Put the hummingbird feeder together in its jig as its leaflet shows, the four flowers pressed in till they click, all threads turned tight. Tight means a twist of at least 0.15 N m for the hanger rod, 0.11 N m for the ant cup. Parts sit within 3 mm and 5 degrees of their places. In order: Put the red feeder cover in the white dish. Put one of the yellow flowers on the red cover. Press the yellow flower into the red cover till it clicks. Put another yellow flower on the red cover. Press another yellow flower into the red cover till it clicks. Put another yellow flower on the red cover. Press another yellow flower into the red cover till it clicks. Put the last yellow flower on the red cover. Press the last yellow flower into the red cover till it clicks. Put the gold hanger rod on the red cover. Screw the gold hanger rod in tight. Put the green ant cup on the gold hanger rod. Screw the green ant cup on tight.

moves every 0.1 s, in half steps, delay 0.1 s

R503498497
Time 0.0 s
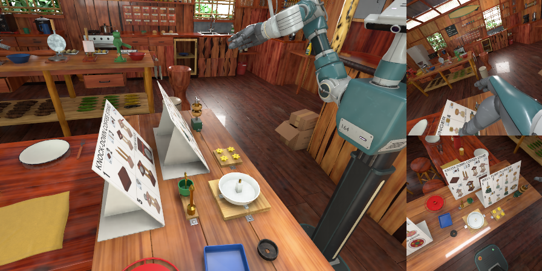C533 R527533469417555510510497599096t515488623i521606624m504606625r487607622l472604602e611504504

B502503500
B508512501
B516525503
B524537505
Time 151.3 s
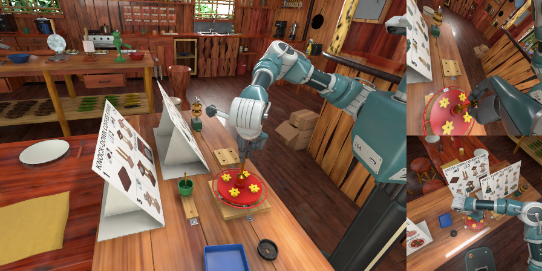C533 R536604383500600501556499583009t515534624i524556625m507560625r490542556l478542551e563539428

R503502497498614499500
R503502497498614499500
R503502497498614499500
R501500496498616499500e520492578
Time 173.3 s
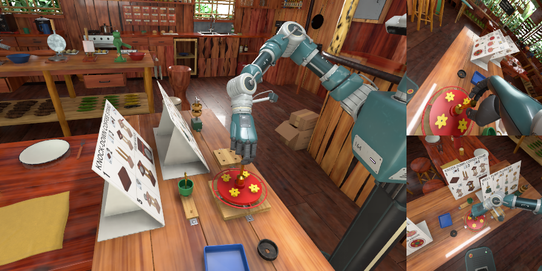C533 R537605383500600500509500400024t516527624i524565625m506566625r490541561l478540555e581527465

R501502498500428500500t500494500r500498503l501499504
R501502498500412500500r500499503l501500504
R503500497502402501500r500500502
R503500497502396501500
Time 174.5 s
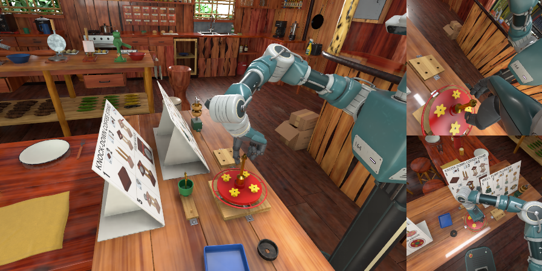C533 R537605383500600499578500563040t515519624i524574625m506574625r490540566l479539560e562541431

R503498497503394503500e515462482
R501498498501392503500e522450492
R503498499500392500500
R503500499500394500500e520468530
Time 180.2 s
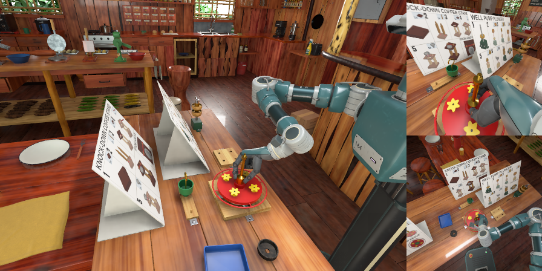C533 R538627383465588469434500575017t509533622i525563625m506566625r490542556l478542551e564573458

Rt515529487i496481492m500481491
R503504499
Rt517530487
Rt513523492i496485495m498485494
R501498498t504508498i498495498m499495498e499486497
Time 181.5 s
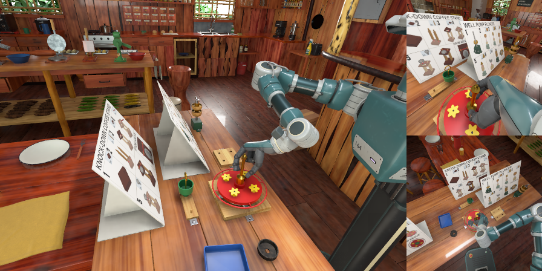C533 R537618383463588471438500579032t510525623i525571626m507573626r490541557l478542552e564557455

R499404497501498498500t502492501i499508500m500507500r500500503e527418509
R478410497506488496500t502486501i499514500m500514500r500500502l500499502
R453430497513478494500t501486500i499514500m500513500r500500502l500500502
R423464495520466490500r500500502
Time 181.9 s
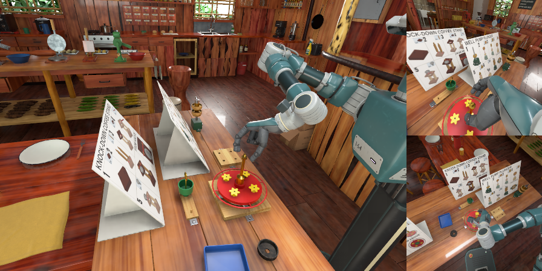C533 R536598383465589471435499576052t514514625i524581626m507582625r490540562l478540558e569542457

R403492493525456487500t500495500r500500502e497514508
R394508494526452485500r500500502l501499501e490524499
R394512494526452485500r500500502
R395512492528450486500
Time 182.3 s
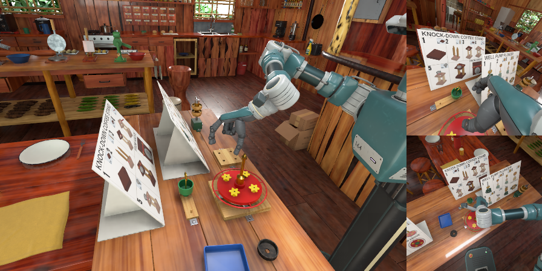C533 R514595383485597481413496550070t515504625i523589626m507589625r490540565l479539559e569543458

R399516492528452486500
R411534494523458489500
R429554493518466491500
R461572496511480497500
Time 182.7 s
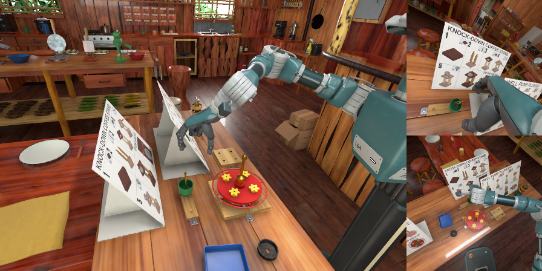C533 R496599382499600495402500521070t515504625i523589626m507589625r490540566l479539560e565546451

R489578496
R503568499
R505550497500500500500
R503526497
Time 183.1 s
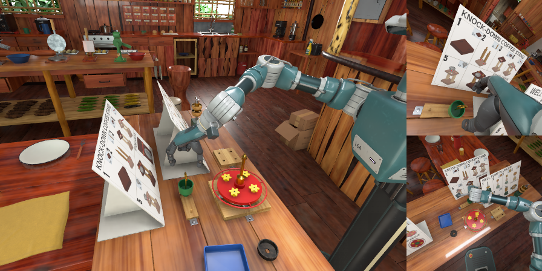C533 R490613382501600500401501512070t515504625i523589626m507589625r490540566l479539560e562553448

hold
R503500499
hold
hold
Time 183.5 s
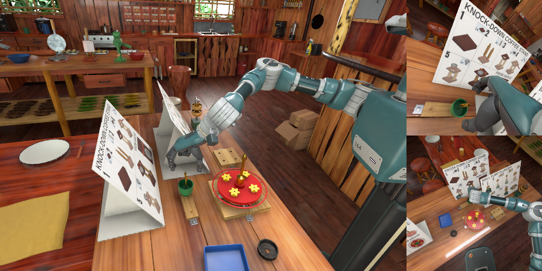C533 R490617382501600500401501512070t515504625i523589626m507589625r490540566l479539560e562555448

hold
hold
R501516496
R501534496
R501550496
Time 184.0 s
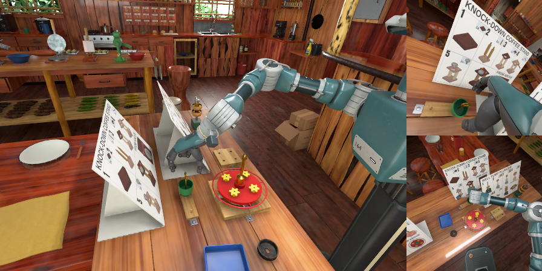C533 R490619382501600500401501512070t515504625i523589626m507589625r490540566l479539560e562556448

R501558496501500503500
R501556496
R501546496
R501536498
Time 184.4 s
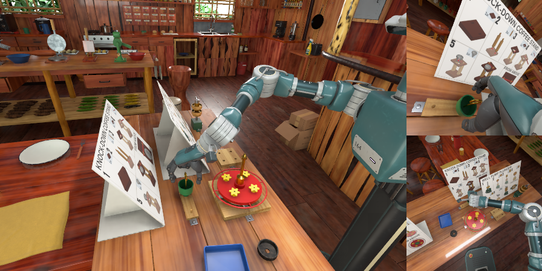C533 R490631382500600500401500512070t515504625i523589626m507589625r490540566l479539560e561562447

R503528499
R503514499
R503504499
hold
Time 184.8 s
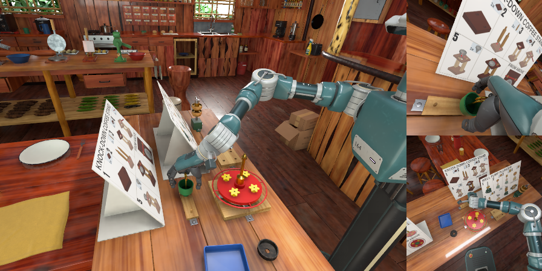C533 R490636382500600500401500512070t515504625i523589626m507589625r490540566l479539560e560565446

Rt500502500i500498500m500497500
Rt500504500i500496500m500495500
hold
Rt500504500i500496500m500495500
Rt500504500i500496500m500495500
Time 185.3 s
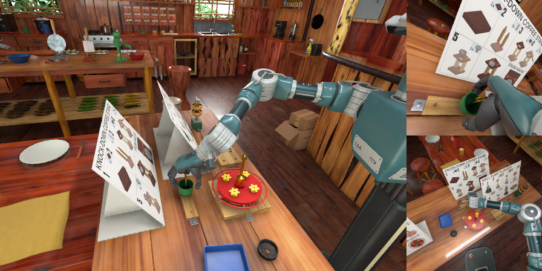C533 R490636382500600500401500512063t515507625i523586626m507585626r490540566l479539560e560565446

Ri500496500m500495500
R501498498t500504500i500496500m500495500
Rt500504500i500495500m500495500
Rt500504500i500495500m500495500
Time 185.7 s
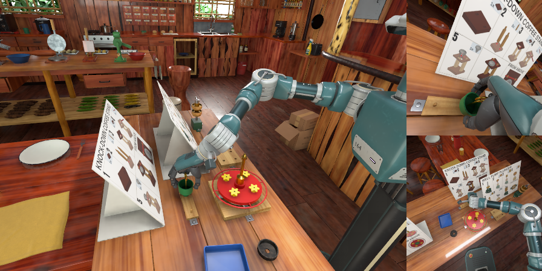C533 R490636382500600500401500512053t515512625i523581626m507579626r490540566l479539560e560565446

Rt500504500i500495500m500494500
Rt500499500i500495500m500500499
Ri500494500
Rt500505499i500498499m500497499
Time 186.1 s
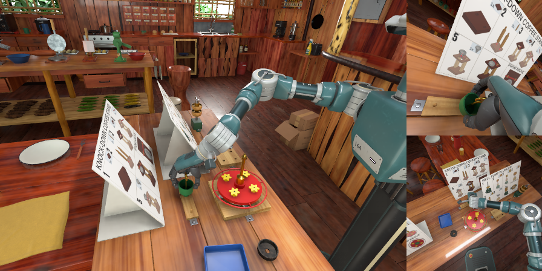C533 R490636382500600500401500512049t515512625i523576626m507576625r490540566l479539560e560565446

Rt501513499i500496499m500493499r500501498l500500498
Rt501520497i499493498m499490498r500500497l501500497
Ri499492499
Rt501519497i499491499m500490498r500500497l501501497
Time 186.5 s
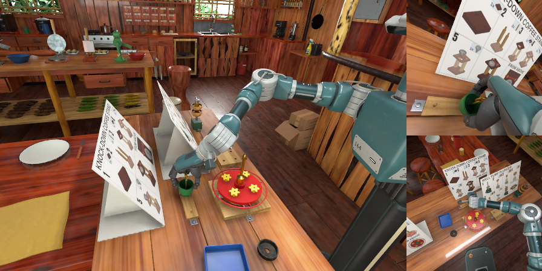C533 R490636382500600500401500512046t515514624i524575625m506575625r490540564l479539558e560565446

Rr500500497
R503500499l500500498
Rr500500497l500500498
hold
Rr500501497l500501498
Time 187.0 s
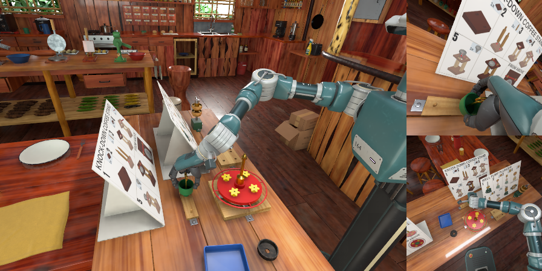C533 R490636382500600500401500512046t515514624i524575626m507575625r490540560l479539554e560565446

hold
hold
R503484499500498500500r499501498l500501498
R503470499
R503456497
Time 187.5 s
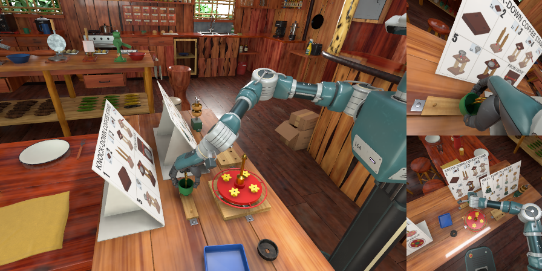C533 R490634382500600500401500511046t515514624i524575626m507575625r490541557l478541552e560564446

R503448497498500499500m499489497r500502499l500501500
R503430497
R503416499
R503402499
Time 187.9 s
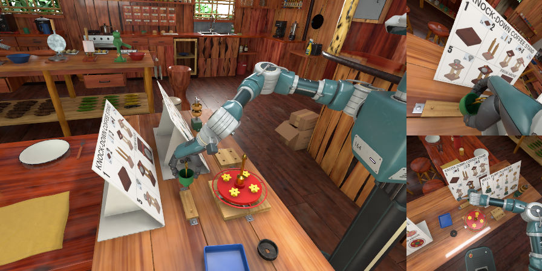C533 R490621382500600499401500511046t515514624i524575626m506575625r490543556l478542551e561559448

R506396500500498500500
R520398498500490500500
R534410499502480501500
R549426499502472501500
